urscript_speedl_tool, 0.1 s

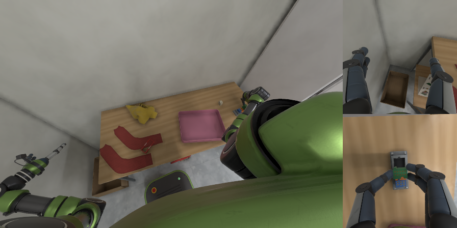R 604 737 564, 36 93 4, 31 -8 -95, 25, tips 0 -21 144, 12 21 146, -12 21 146. L -690 648 176, -39 51 76, 90 2 45, 126, tips 0 75 145, 12 -74 147, -12 -74 147. Base. Camera 821, 0 84 55, 100 0 0

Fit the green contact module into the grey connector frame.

speedl(in_tool([0.000, 0.000, 0.000, 0.00, 0.00, 0.00]), a=5) # right
rq_move(235) # right
set_thumb([0.000, -0.013, 0.006]) # right
set_index([0.000, 0.000, 0.000]) # right
set_middle([0.000, -0.011, -0.002]) # right
speedl(in_tool([0.000, 0.000, 0.000, 0.00, 0.00, 0.00]), a=5) # left
rq_move(0) # left
set_thumb([0.000, 0.000, 0.000]) # left
set_index([0.000, 0.000, 0.000]) # left
set_middle([0.000, 0.000, 0.000]) # left
set_base([0.000, 0.000, 0.00])
